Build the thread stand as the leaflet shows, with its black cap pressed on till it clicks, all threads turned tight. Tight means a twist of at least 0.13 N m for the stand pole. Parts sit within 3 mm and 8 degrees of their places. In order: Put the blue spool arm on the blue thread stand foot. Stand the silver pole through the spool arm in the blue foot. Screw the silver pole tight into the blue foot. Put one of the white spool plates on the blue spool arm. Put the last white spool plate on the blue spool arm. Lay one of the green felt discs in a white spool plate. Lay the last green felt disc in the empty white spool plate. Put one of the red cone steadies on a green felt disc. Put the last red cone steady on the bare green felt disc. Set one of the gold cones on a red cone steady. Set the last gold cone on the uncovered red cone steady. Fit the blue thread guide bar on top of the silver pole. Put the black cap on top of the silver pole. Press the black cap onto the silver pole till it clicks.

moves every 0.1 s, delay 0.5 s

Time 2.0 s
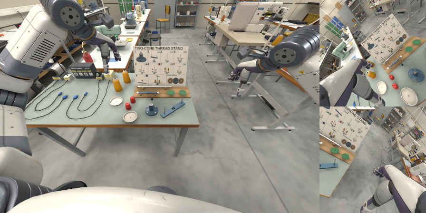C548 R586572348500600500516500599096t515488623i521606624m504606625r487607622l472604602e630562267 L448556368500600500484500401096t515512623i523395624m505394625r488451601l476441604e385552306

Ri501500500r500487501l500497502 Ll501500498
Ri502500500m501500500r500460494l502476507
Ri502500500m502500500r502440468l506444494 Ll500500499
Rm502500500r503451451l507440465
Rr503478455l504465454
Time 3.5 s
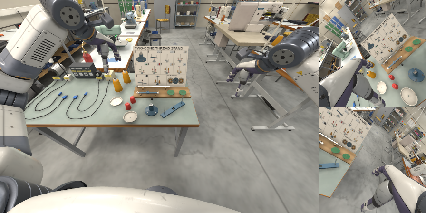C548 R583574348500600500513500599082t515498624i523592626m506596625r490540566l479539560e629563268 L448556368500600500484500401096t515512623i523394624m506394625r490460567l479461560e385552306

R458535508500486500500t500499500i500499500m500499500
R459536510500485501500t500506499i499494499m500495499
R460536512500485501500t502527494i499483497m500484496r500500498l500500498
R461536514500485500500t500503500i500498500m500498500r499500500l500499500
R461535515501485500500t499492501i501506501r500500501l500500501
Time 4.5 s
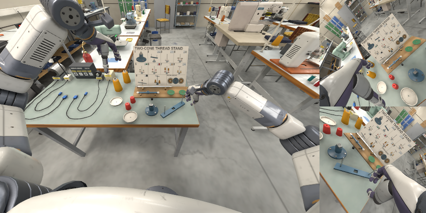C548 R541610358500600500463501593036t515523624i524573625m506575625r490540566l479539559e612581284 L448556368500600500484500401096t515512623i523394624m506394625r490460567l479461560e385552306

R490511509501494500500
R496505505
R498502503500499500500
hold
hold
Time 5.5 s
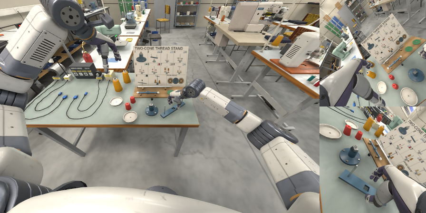C548 R524626369500600500439500580045t514517624i524577626m506577625r490540566l479539560e597587292 L448556368500600500484500401096t515512623i523394624m506394625r490460567l479461560e385552306

R500509500
R500506500t500505500i500495500m500495500
Rt500504500i500494500m500495500
Rt500503500i500494500m500495500
Rt500503500i500494500m500495500
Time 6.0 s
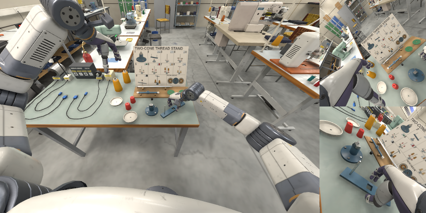C548 R524633369500600500439500579043t515517624i524576626m506576625r490540566l479539560e597589291 L448556368500600500484500401096t515512623i523394624m506394625r490460567l479461560e385552306

Rt500501500i500499500m500495500
Rt500505499i499496499m500498499r500500499
Rt501517496i499492497m500494497r500500497l500500498
Rt502527492i498487496m500490495
Rt503528491i498486496m500488495r500500497l501500497
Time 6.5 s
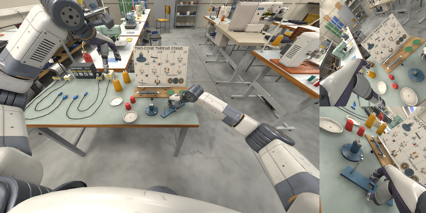C548 R524634369500600500439500579030t515523624i524568626m506568625r490540566l479539560e597590291 L448556368500600500484500401096t515512623i523394624m506394625r490460567l479461560e385552306

R500499500t503528491i498485496r500500497
R500494500m499487496r500500497l501501498
R499487500r500500497l500500498
R494476499500503500500m499487495r500500497l500500498
R487468497500508500500
R479465496501512500500r500501497l500501498
R473466496500515500500
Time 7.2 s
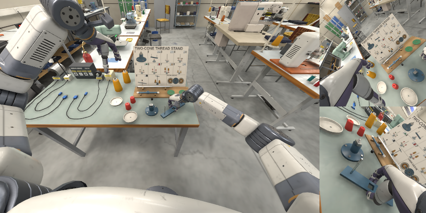C548 R524634369500600500439500579026t515525624i524566625m507566625r491540562l479539556e597590291 L448556368500600500484500401096t515512623i523394624m506394625r490460567l479461560e385552306

R469469498500517500500e474493517
R466472500500517500500r499501499l500501498e467493518
R465480499500517500500e466490518
R465489498500517500500e467483518
R464497497500517500500r500502499e467483516
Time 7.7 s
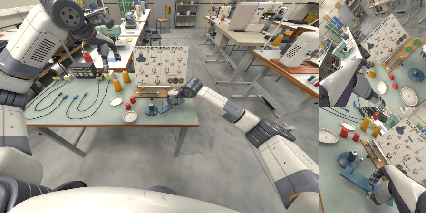C548 R518621368500600500450500586026t515525624i524566626m506566625r491540558l479540553e593585296 L448556368500600500484500401096t515512623i523394624m506394625r490460567l479461560e385552306

R466501498500516500500e466483514
R471505498500514500500e468489510
R478507498500512500500e475490507
R486507499500508500500e485492504
R493505500500505500500e491493503
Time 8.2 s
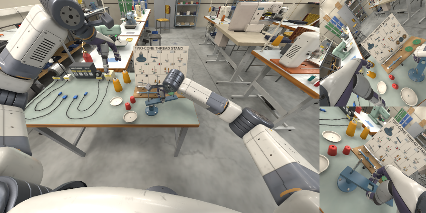C548 R500610367500600500479500598026t515525624i524566626m506566625r490542556l478542551e576578305 L448556368500600500484500401096t515512623i523394624m506394625r490460567l479461560e385552306

R497502500
R499501500
hold
hold
hold
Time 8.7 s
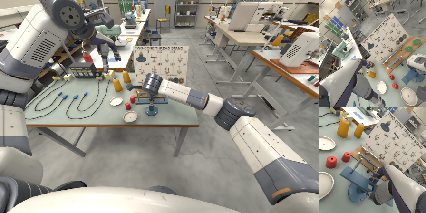C548 R488613367500600500500500600026t515525624i524566626m506566625r490543556l478542551e565573309 L448556368500600500484500401096t515512623i523394624m506394625r490460567l479461560e385552306

R500501501
R500502502
R499503501
R499503500
R500506500
R500509500
R501510500499501501500
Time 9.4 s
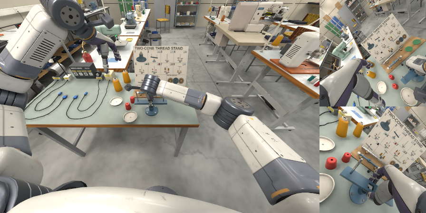C548 R488615367500600500501500600026t515525624i524566626m506566625r490543556l478542551e564573309 L448556368500600500484500401096t515512623i523394624m506394625r490460567l479461560e385552306

R500509500
R500508500500500500500
R500509500
R500508501
hold
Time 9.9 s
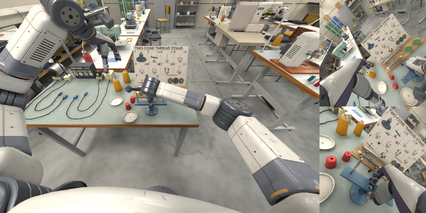C548 R487618368500600500501500600026t515525624i524566626m506566625r490543556l478542551e564575309 L448556368500600500484500401096t515512623i523394624m506394625r490460567l479461560e385552306

hold
Rt502515496i499493498m500494498 L505508507501500500500t500489501i500515501m500512500
R499500500t500499500i500499500m500499500 L511517514502499500500t500488501
R499495500t500498500i500502500m500502500 L518527523503498499500t500487501i501512500m500512500
R500487500t500496500i500504500m500504500 L523533528503498499500t500488500i501511500m500512500
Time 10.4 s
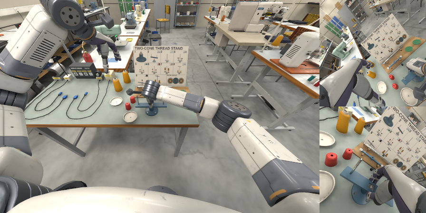C548 R488622368499600499501501600026t515524624i524565626m506565625r490543556l478542551e564577308 L448556368500600500484500401096t515512623i523394624m506394625r490460567l479461560e385552306

R504476500500499500500t500492500i500512500m500510500r500499502l500499501 L525536531504498500500t500488500i500512500m500512500
R511469499500498500500t500502500i500501500m500501500r500497503l501497503 L526537531505497500500t500489500i500512500m500512500
R523467496500495500500t500506500m500497500r500499505l500498505 L525536531505497499500t500489500i500512500m500512500
R535469495500493500500r500499503e538489496 L525537532504498499500t500490500i500511500m500512500
R543475499500491500500m500498500r500500502l500500502e543493492 L526536532504498500500t500490500i500506500m500507500
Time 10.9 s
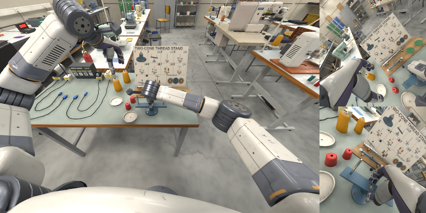C548 R487621368499600499502501600030t515522624i524566626m506567625r490543556l478542551e564576308 L452562373501600503485503401077t515500624i523410625m506406625r490460567l479461560e387555308

R546485504500490500500t500502500r500500502l501500502e542496489 L526536531505497500500t500496500i500503500m500505500
R545501503500489500500r500500502 L525537531505497500500t500497500m500503500
R541515499500489500500r500500502 L525537532505497500500t500497499i500503499m500502499r500499499
R534521494500491500500r500500502l500500502 L525536532505498500500t501485496i499508498m500507497r500499498l500499498e530512511
R526520491500493500500r500500502 L525536531505498499500t500495499i500502499m500502499r500500499l500499500
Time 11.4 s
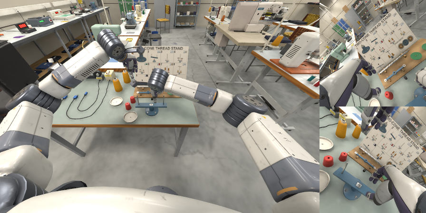C548 R499605366499600500493500600030t515524624i524569626m506568625r490541561l478539556e579569307 L467583391501600510490510401037t515481625i524430626m506427625r490460567l479461560e401566317

R516515492500495500500r500500502l500500502 L525535531505497499500t501489498i499504499m500505499r500500498l500499498
R509510496500497499500 L524536530505497500500t499507502i500495501m500497502r500500501l500500501
R504505499r500499501 L521532526504498500500t499507502
R502502500 L517526521503498500500
L511517514
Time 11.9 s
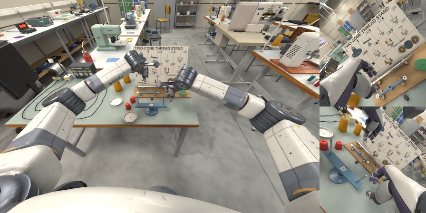C548 R518608366499600500477500597028t515525624i524569626m506568625r490541563l479539558e596571300 L479601406501599516494516402024t515473623i524435625m506433624r490460566l479461559e414572322

R500500500 L506509508502499500500
L503504504
hold
L500501500
hold
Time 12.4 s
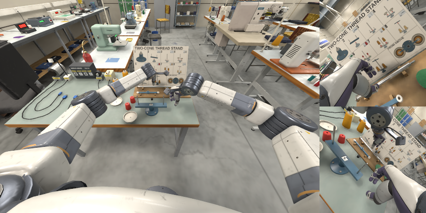C548 R523612363500600500472500596028t515525624i524569626m506568625r490540566l479539560e601573296 L492619421500597523498523403027t515474624i523432625m506432625r490460566l478461559e434579325

hold
hold
L500507500
L501514500
L501518500
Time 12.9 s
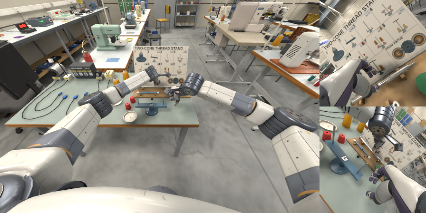C548 R523612364500600500472500596028t515525624i524569626m506568625r490540566l479539560e601573296 L493620423500597525499525403028t515475625i523432625m506432625r490460566l478461559e436579326

L500517500t500494500i500504500m500505500
L499513500
L500508500t500494500i500504500m500505500
L501503500t500495500i500504500m500505500
Lt500495500i500504500m500505500
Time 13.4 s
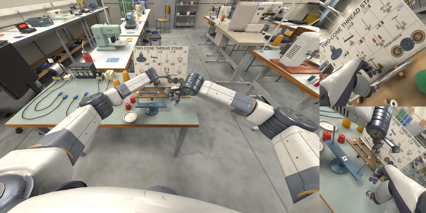C548 R523612364500600500472500596028t515525624i524569626m506568625r490540566l479539560e601573296 L493624423500597524499524403028t515475625i523432625m506432625r490460566l478461559e437580325

Lt501500500i500504500m500505500
Li500504500m500500499
Lt501495499i500501500m500502499
Lt501488497i500501499m500504498r500500499l501500499
Lt501484495i499504498m500507497r500500497l501500497
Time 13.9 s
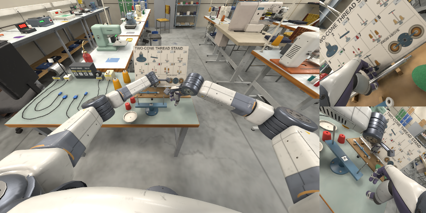C548 R523612364500600500472500596028t515525624i524569626m506568625r490540566l479539560e601573296 L493629423500597525499525403014t515467625i523438625m506439626r490460566l478461559e438583324

Lt501484495i499506498m500508497
L500499500r500500497l501500497
L500493500r500500497
L500486500500500499500r500500497l500500498e494492502
L500476498500501496500r500500497l500500498
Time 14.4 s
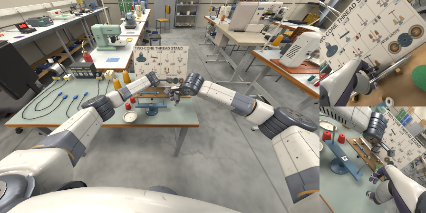C548 R523612364500600500472500596028t515525624i524569626m506568625r490540566l479539560e601573296 L493629423500597524499524403011t515466624i524439625m506440626r490460565l479461558e438583324

L499471495499502493500
L498471490498503489500r500499497l500499498
L497475487497504485500
L497478485497504482500
L497478484497504481500i499506498r499499499l500499499
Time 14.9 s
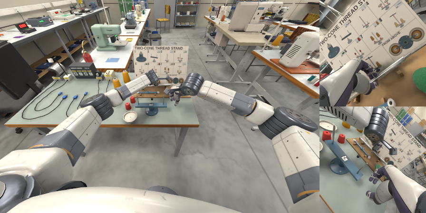C548 R523612364500600500472500596028t515525624i524569626m506568625r490540566l479539560e601573296 L494625422501597525499525403011t515466624i524440625m506440626r490460561l479460555e437581325

L497479482497504482500
L496478481497504482500e472502488
L496478479497504482500r500499499l500499499e472502487
L495478479497503481500e473503486
L494480478497503481500
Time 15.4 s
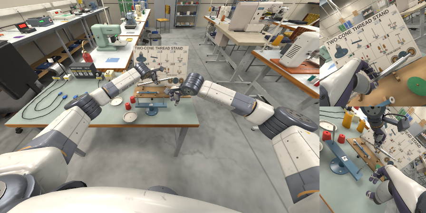C548 R523612364500600500472500596028t515525624i524569626m506568625r490540566l479539560e601573296 L493610415530594519498520402011t515466624i524440625m506440626r490459557l479459552e421581322

L494480478497503482500
L494481477496503482500
L495483477496503482500
L494485477496503481500
L494486476496503481500
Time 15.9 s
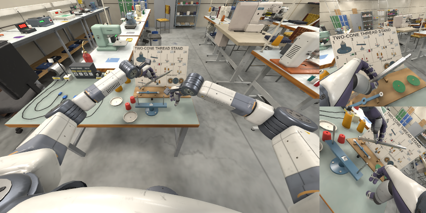C548 R523613364500600500472500596028t515525624i524569626m506568625r490540566l479539560e601573296 L492599404560579512498516401011t515466624i524440625m506440626r490458556l478458551e407583315

L494486475496502482500
L494487474496502482500
L494489473496501482500
L494492472497501481500
L495494471497501481500
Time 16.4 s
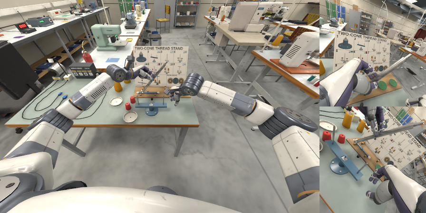C548 R523613364500600500472500596028t515525624i524569626m506568625r490540566l479539560e601573296 L490589392583555503498509400011t515466624i524440625m506440626r490458556l478458551e396587305

L495496471497501482500
L496498475498500484500e488506477
L498500480498499487500e491506481
L499501486499500491500e495506487
L500501491499500495500e499505492
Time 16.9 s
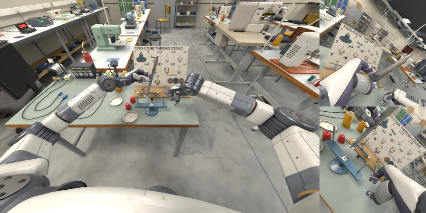C548 R523613364500600500472500596028t515525624i524569626m506568625r490540566l479539560e601573296 L487583377597525499498503400011t515466624i523440625m506440626r490458556l478458551e387592293

Le500503496
L501500498500500499500
hold
hold
L500499500
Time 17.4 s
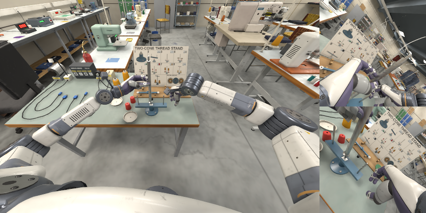C548 R523613364500600500472500596028t515525624i524569626m506568625r490540566l479539560e601573296 L486582368600505499499500400011t515466624i523440625m506440626r490458556l478458551e383595284

hold
hold
hold
L499502500500500499500
L498504499501500498500
L498504499
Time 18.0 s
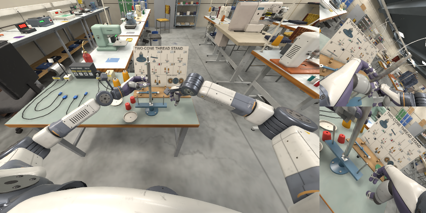C548 R523613364500600500472500596028t515525624i524569626m506568625r490540566l479539560e601573296 L486582367600504499499500400011t515466624i523440625m506440626r490458556l478458551e383595283

L499503500
L501502500
L501502500
L500503499
L500503500
L500502500
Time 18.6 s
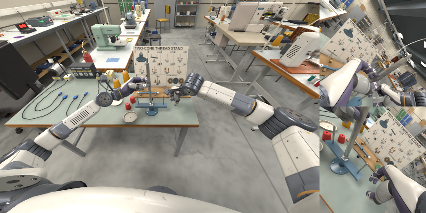C548 R523613364500600500472500596028t515525624i524569626m506568625r490540566l479539560e601573296 L485583367600502499499501400011t515466624i523440625m506440626r490458556l478458551e384598282

hold
hold
hold
hold
L500501500
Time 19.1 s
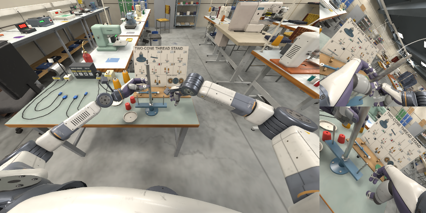C548 R523613364500600500472500596028t515525624i524569626m506568625r490540566l479539560e601573296 L485585367600502499499501400011t515466624i523440625m506440626r490458556l478458551e385599282

L500502500
L500503500
L499502501500501500500
L500503503499508501500
L500502504499515501500
L500502504500519500500
L500502505500520500500
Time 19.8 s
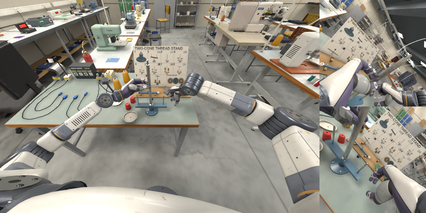C548 R523613364500600500472500596028t515525624i524569626m506568625r490540566l479539560e601573296 L485585367600502499499501400011t515466625i523440625m506440626r490458556l478458551e385600281

L500502505500520500500
L501502504500520500500t499486495m499508496r500499500
L501502504500520500500
L501501504500520500500
L502501504500520500500
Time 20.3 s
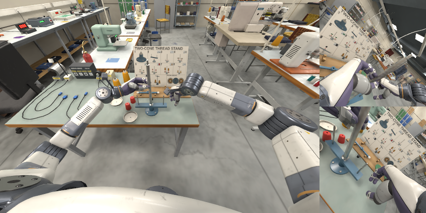C548 R523613364500600500472500596028t515525624i524569626m506568625r490540566l479539560e601573296 L485585367597502474474501403011t516466625i524440625m507440626r490458556l478458551e395607286

L502502504500519501500
L502502504500519501500
L502502503500518501500
L501502502500512500500
hold
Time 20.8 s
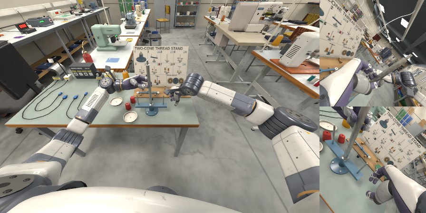C548 R523613364500600500472500596028t515525624i524569626m506568625r490540566l479539560e601573296 L486585368581502442442501419011t515466624i523440625m506440625r490457556l478458551e406604301

hold
L499501501500500501500
hold
hold
L499502500t499489497i500504499m500506498
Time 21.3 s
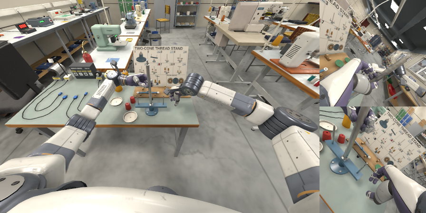C548 R523613364500600500472500596028t515525624i524569626m506568625r490540566l479539560e600573296 L486585368565502424424502435011t515466624i523440625m506440625r490457556l478458551e416598311

Lt500496499i500501499m500502499
Lt500501500i500499500m500499500
Lt500503500i500497500m500497500
Lt500505500i500495500m500495500
Lt500508500i500492500m500493499r500502503l501502502
Li500496501r500501503l500501503
Li500498500r500502507l500501504
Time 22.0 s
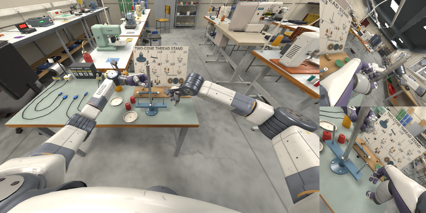C548 R523613364500600500472500596028t515525624i524569626m506568625r490540566l479539560e601573296 L486586368565502424424501435013t515466625i524439625m506439626r490457556l478458551e416597311

L499500501t499500500i500501500m500501500r500501505l500501503
L496500506t500499500r500500504l501502504
L492497510r500500502
L489488512503499503500r500500502l501501503
L489476511506497506500
